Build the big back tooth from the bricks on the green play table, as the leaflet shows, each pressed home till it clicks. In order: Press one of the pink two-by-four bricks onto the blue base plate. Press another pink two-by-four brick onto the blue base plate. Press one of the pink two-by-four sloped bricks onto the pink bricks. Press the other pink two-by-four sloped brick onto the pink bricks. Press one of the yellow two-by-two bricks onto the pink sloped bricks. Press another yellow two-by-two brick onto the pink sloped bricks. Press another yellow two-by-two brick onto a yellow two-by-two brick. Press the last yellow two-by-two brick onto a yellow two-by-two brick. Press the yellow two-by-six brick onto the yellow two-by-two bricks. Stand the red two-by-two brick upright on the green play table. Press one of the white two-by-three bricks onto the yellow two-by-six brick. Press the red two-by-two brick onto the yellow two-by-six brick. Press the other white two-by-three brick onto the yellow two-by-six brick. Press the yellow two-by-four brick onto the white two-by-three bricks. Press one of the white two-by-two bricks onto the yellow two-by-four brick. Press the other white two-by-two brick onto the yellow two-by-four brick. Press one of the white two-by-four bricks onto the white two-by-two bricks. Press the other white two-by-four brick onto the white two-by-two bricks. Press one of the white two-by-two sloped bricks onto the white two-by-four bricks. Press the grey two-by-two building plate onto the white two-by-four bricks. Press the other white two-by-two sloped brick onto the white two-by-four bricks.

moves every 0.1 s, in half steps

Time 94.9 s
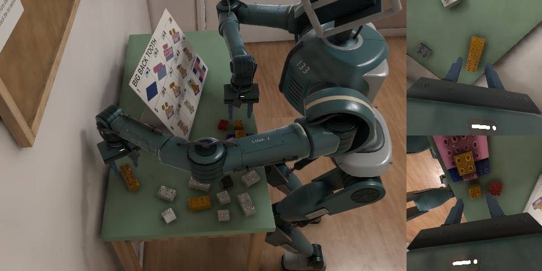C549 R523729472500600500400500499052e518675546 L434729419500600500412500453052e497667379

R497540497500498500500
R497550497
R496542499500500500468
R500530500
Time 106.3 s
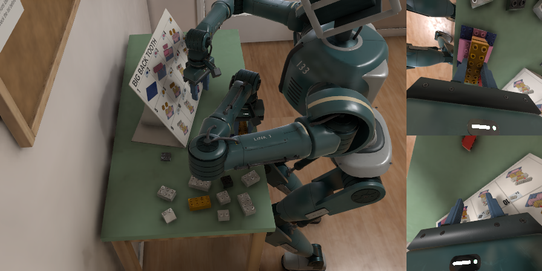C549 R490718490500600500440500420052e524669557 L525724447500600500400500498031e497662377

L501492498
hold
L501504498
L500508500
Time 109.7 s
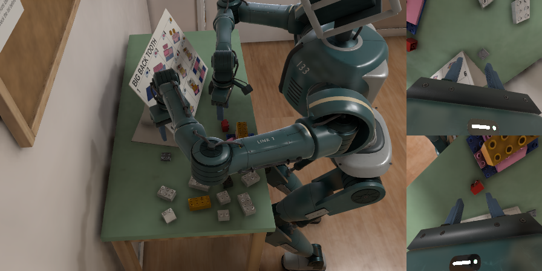C549 R510726473500600500469500405052e518674547 L470717442500600500411500455052e498660373

R503520497e502510501
R500512500e501504502
Re500498500
hold
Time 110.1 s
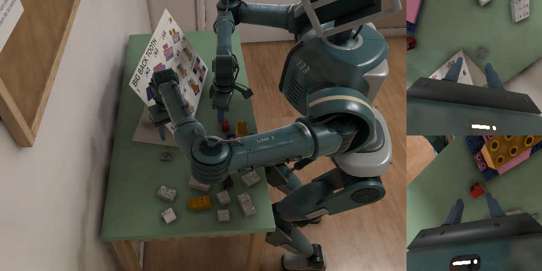C549 R510729473500600500469500405052e518674547 L469717442500600500411500455052e498659373

R500500500500498500500
hold
hold
R500490500
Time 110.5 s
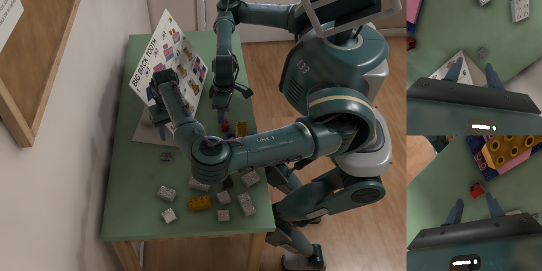C549 R510729473500600500470500405052e518674547 L469717442500600500411500455052e498659373

R501480498499494502500
R501476496498480506500
R502482494500466508500
R502490492501458511500
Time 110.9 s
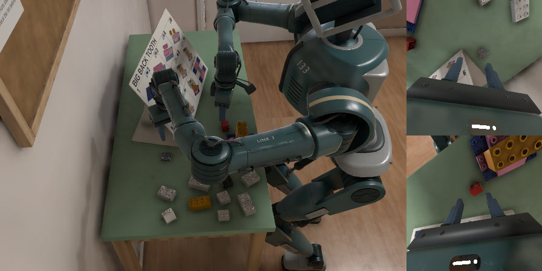C549 R510725472496600499482499402052e518672547 L469717442500600500411500455052e498659373

R503494490501454513500
R502500492501460511500
R503508495502470509500
R503514497501482504500
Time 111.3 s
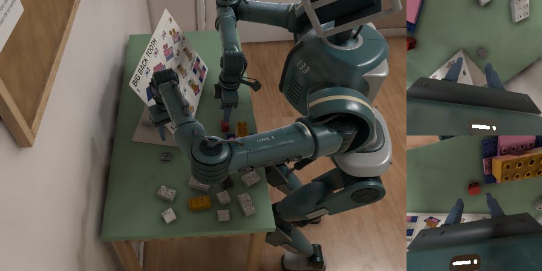C549 R510725470489599499511500401052e517671546 L469717442500600500411500455052e498659373

R501516498
R500512500
hold
R500500500
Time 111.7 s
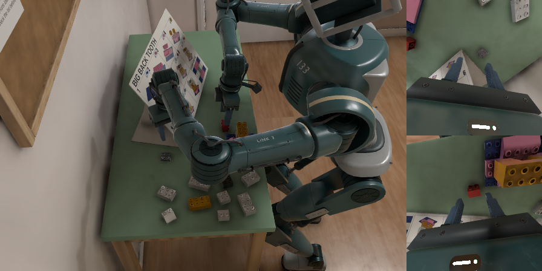C549 R511727470488599498514500401052e517672546 L469717442500600500411500455052e498659373

hold
hold
R501520498
R501540498
R501550498
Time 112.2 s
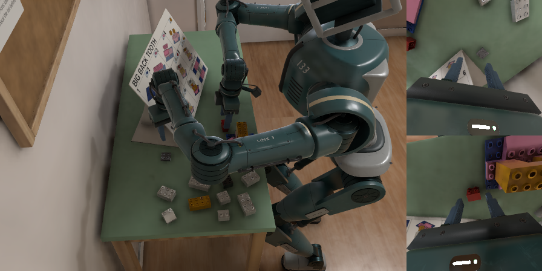C549 R511733470489599498514500401052e517674545 L469717442500600500411500455052e498659373

R498544499499498502500
R500532500
R500518500500500500468
R500506500
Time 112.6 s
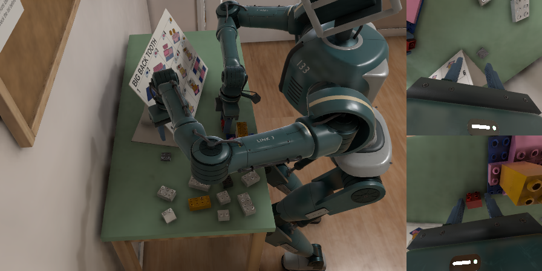C549 R510738470488599498514500401046e518678545 L469717442500600500411500455052e498659373

hold
hold
hold
hold
R500498500
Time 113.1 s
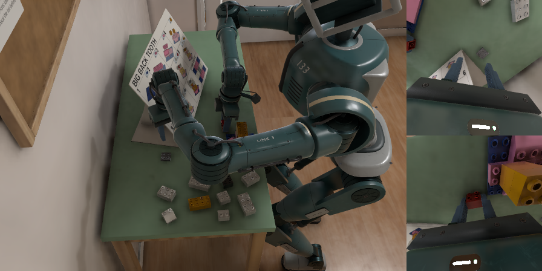C549 R510738470488599498514500401031e518678545 L469717442500600500411500455052e498659373

R499486502
R499472504498502499500
R499458510492512500500
R499452518482526497500
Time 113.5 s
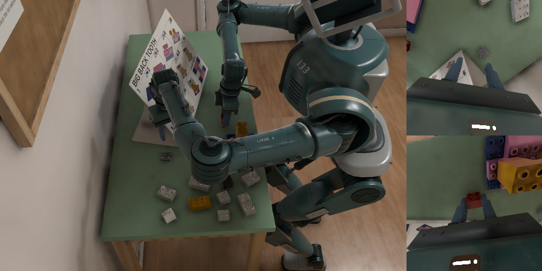C549 R510732471488599495508496400031e519675548 L469717442500600500411500455052e498659373

R498460522471542490500
R498476522464552487500
R498488522461554482500
R498490522462554478500
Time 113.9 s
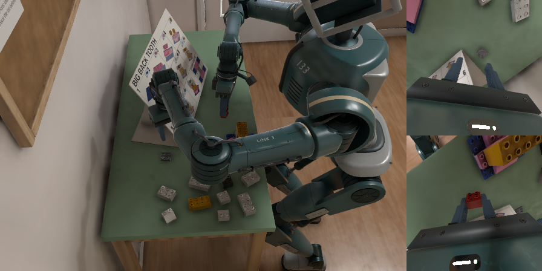C549 R510727476493596473471472408031e529677562 L469717442500600500411500455052e498659373

R501492521461554473500
R501496521462552471500
R499498520463548468500
R498498522463548461500
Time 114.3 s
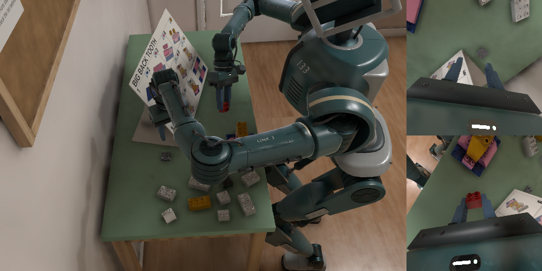C549 R510726480499586449434462436031e544681573 L469717442500600500411500455052e498659373

R498498522463546459500
R498498522464542457500
R500500523465538454500
R500504525465534452500
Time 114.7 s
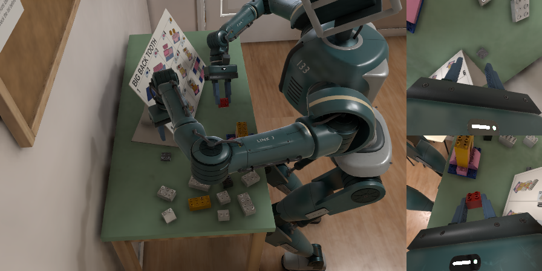C549 R510725485505572430411473465031e556684579 L469717442500600500411500455052e498659373

R499508527467530452500
R499514527472524456500
R498528524481516468500
R499540520488508482500
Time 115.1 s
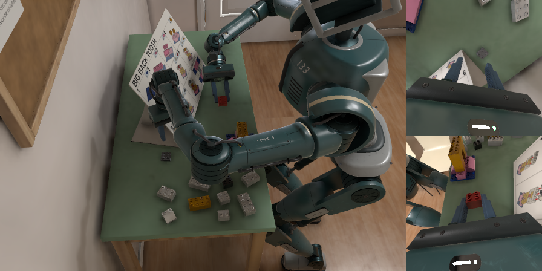C549 R509730491511553416401498486031e562687581 L469717442500600500411500455052e498659373

R501538513
R501528504499500498500e497504497
R500524500
R500524500
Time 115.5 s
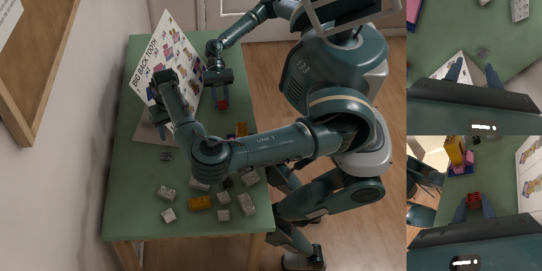C549 R510736492512551415401500486031e562689580 L469717442500600500411500455052e498659373

R500520500
R499514502502500501520
R500508500
R500502500500500500500
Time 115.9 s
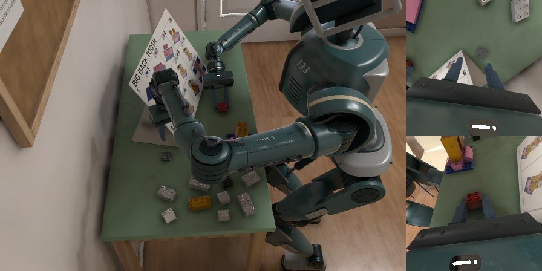C549 R510738492512552415401500486031e562690580 L469717442500600500411500455052e498659373

hold
hold
R501500498 L500500500
hold
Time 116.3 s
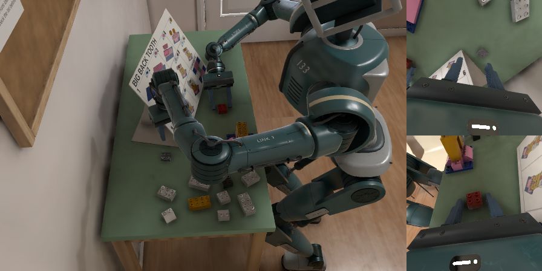C549 R510739492512551415401500486051e562690580 L469717442500600500411500455052e498659373

hold
R500498500
R500492500
R500480500
R500466500
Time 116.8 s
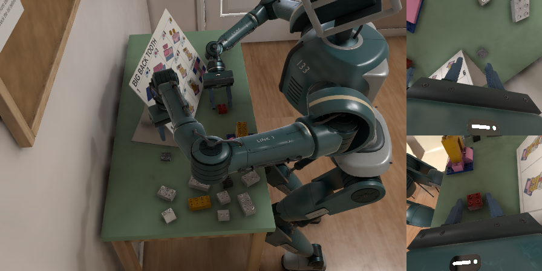C549 R510737492512551415401500486051e562689580 L469717442500600500411500455052e498659373

R499458502
R499470502
R500488500
hold
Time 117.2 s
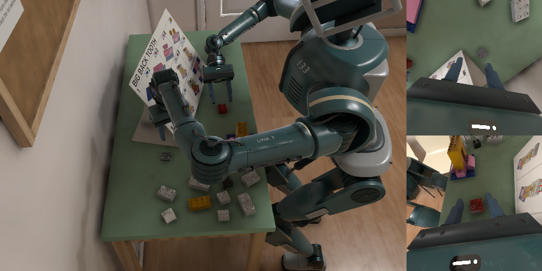C549 R510731492512552415401500486051e563687581 L469717442500600500411500455052e498659373

hold
R500500500 L501488498
L500476492500498500500
L498466468500488500500
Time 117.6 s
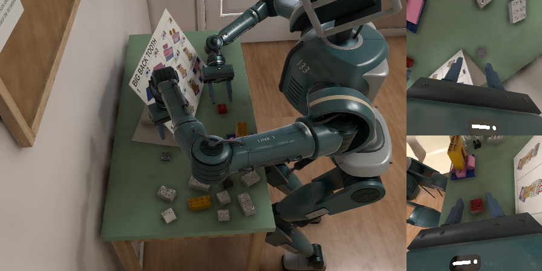C549 R510731492512551415401500486051e563687581 L469715442500600500411500454052e499658372

L494466443500476500500
L491482417500460500500
L490502402500448500500
L492520397500444500500
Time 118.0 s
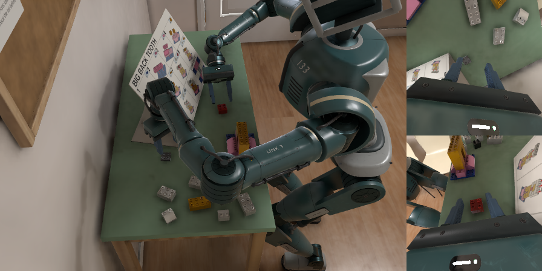C549 R510731492512551415401500486051e563687581 L468712423499600500430500429052e504657360

L492530397501446498500
L492542405501454498500
L492552421498466499500
L496558445498480499500
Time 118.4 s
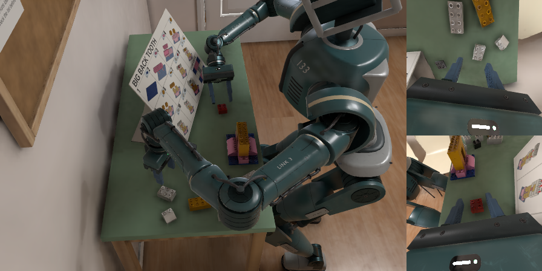C549 R510731492512551415401500486051e563687581 L466721405500600500454500411052e512662347

L498556468e510516484
L499542487e503508495
L499526498
hold
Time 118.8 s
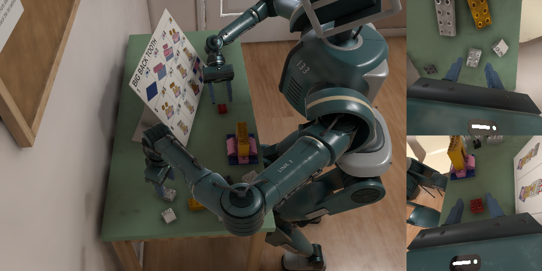C549 R510731492512551415401500486051e563687581 L466729402500600500455500411052e514664345

L500504500
hold
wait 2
L502522501
L502542501
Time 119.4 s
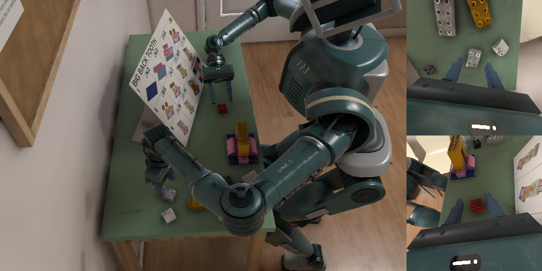C549 R510731492512551415401500486051e563687581 L466730402500600500455500411052e514665345

L502552501
L500546500499502502468
L500532500
L500514500
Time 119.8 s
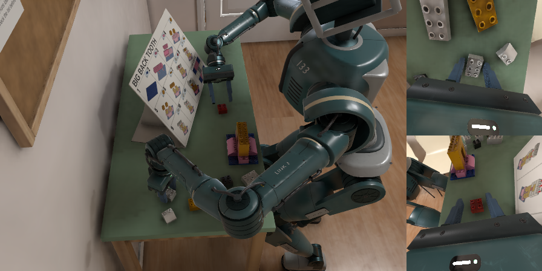C549 R510731492512552415401500486051e563687581 L466739403500600500454500411043e513669346

L500504500
hold
hold
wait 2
L502488501
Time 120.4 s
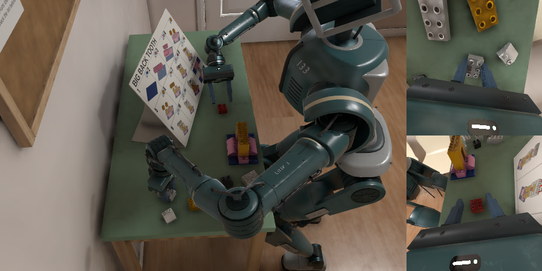C549 R510731492512551415401500486051e563687581 L466740403500600500454500411031e513669346

L503472503
L512444511500502500500
L525424523500506500500e501466496
L547418543500520500500
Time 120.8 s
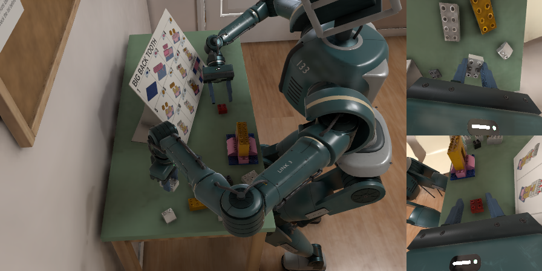C549 R510731492512551415401500486051e563687581 L470727406499600500452499412031e514665345

L565424558501534498500
L579436570501546498500
L582448573501550498500
L584460576500552500500
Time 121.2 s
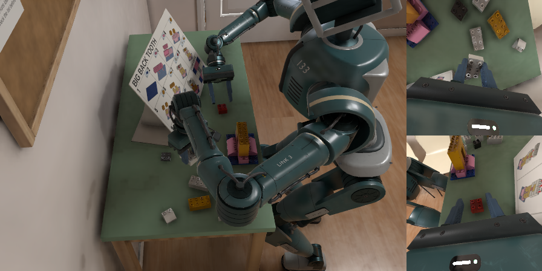C549 R510731492512551415401500486051e563687581 L486715420499600500426500433031e512660348

L586466576501554498500e469478546
L586470576501554498500e467474555
L587474578501554498500
L587480578500552500500
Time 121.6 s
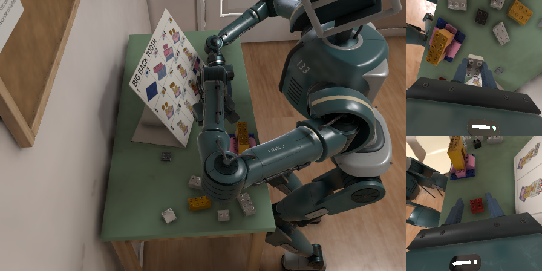C549 R510731492512551415401500486051e563687581 L502709434500600500408500462031e505655359

L589484579500552500500
L584496574501546498500
L577506568501536498500
L559524552501520498500
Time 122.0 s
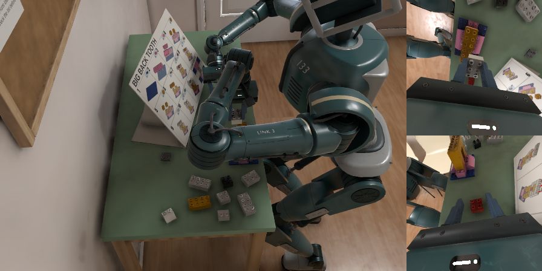C549 R510731492512552415401500486051e563687581 L521709451500600499400500496031e497653378

L540536537500508500500
L522536518
L509526506
L500516500
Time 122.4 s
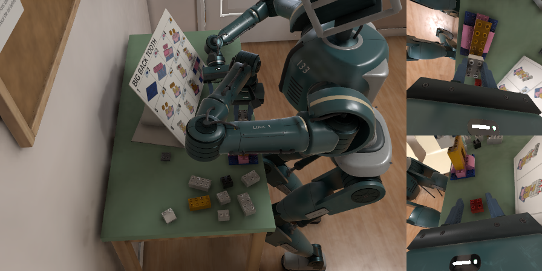C549 R510731492512552415401500486051e563687581 L525715455500600499400500498031e495656386

L498510499
hold
hold
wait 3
L501506498
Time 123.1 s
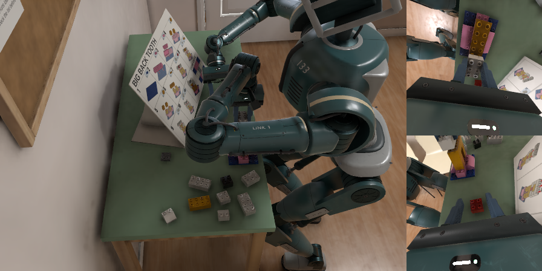C549 R510731492512551415401500486051e563687581 L525716455500600500400500498031e495657386

L499512498502500501500e500500492
L499512498
L500510500
L502510501
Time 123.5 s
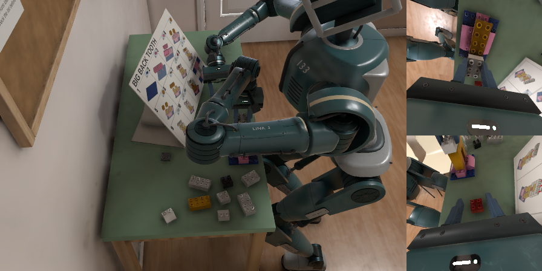C549 R510731492512552415401500486051e563687581 L525718454500600501400500498031e496658385

L500512500
L501516498
L501520498499500498500
hold
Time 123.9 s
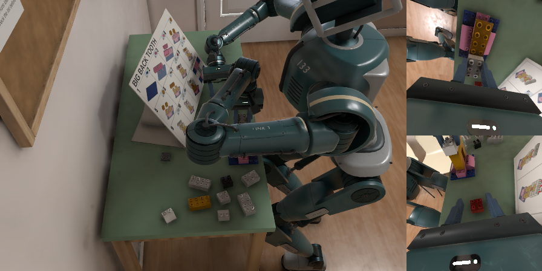C549 R510731492512552415401500486051e563687581 L525719454499600501400500498031e495658385

hold
R498488499502500501500 L501512498
R499478498506500502500 L501508498
R501478498522500504500 L501504498
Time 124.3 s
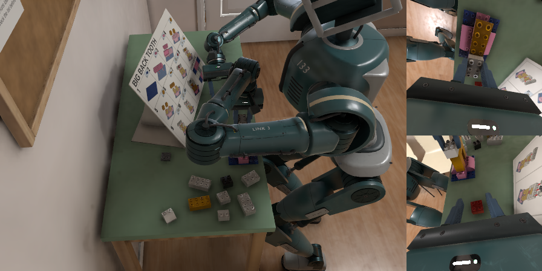C549 R510728492511554417401500486051e563686581 L525719454500600501400500498031e495658385

R502486499540500504500 L500502500500500500521
R501492498556500506500 L500502500500500500500
R500498500564498506500
R499500504570498508500
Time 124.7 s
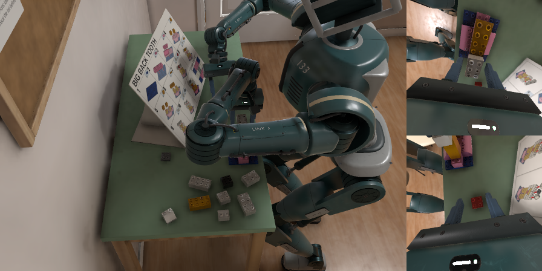C549 R510727491509580440401500486051e555680580 L525719454500600500400500498051e495659385

R498500506570500510500 L501498498
R498500506563502510500e418472456 L501486498
R499502504556500508500 L499472498500502500500
R499502502546500506500 L499450489500510500500
